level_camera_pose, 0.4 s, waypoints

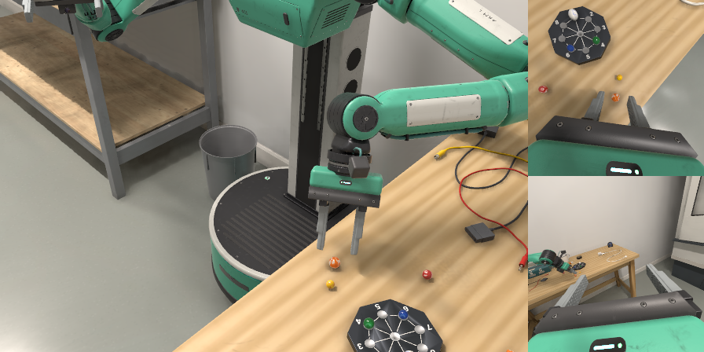R -366 350 924, 27 13 -95, -96 -3 -28, 110. L 121 607 587, -10 88 -46, -98 0 21, 43. Camera 655, 0 62 78, 100 0 0
R409587481527513405404497472110 L530652397490588454402500521043

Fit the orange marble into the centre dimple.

L529659395490588453402500521043
